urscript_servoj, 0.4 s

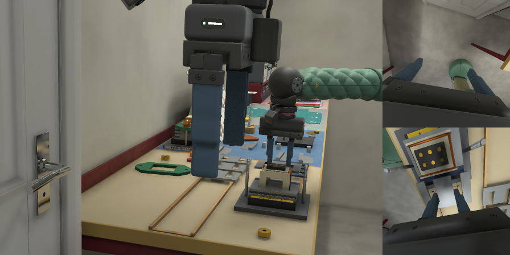R joints 119 70 -109 122 -77 92 -38, 622 -375 91, 0 0 -100, 100 -3 0, 38. L joints -7 125 23 108 128 -91 28, 605 469 321, 0 0 -100, 0 -100 0, 110. Torso joints 479. Base. Camera 518 893 422, 26 -95 -19, -96 -27 4
servoj([2.0850, 1.2141, -1.9062, 2.1221, -1.3514, 1.6009, -0.6630]) # right
rq_move(168) # right
servoj([-0.1191, 2.1856, 0.4082, 1.8798, 2.2259, -1.5949, 0.4858]) # left
rq_move(0) # left
set_torso([0.479])
set_base([0.000, 0.000, 0.0000])

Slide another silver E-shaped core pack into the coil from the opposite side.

servoj([2.0607, 1.2210, -1.9192, 2.1346, -1.3782, 1.5748, -0.6769]) # right
rq_move(191) # right
set_base([0.000, 0.000, -0.0004])
